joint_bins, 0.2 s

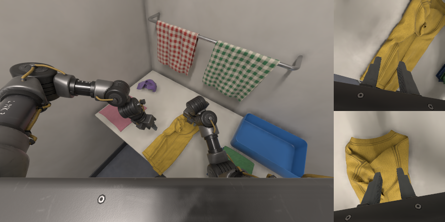R joints 13 -4 -13 101 -20 -111 -109, 486 -153 92, 10 -9 -99, -63 -77 0, 29. L joints 80 27 -108 114 -51 -17 -28, 425 83 145, 3 -35 -94, -31 -89 33, 32. Torso joints 855. Base. Head 0 56. Camera 123 3 759, 56 0 -83, 0 -100 0

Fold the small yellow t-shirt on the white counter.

128 128 128 127 128 128 128 67 128 128 128 127 128 129 127 74 128 120 128 111 128 128
